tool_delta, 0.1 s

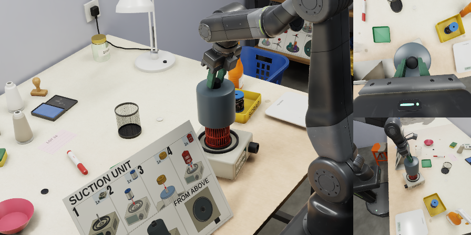R 42 864 1468, -22 95 22, 73 0 69, 31. Camera 1157, -4 56 83, 100 8 0

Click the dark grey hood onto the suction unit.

R488500537500500500490
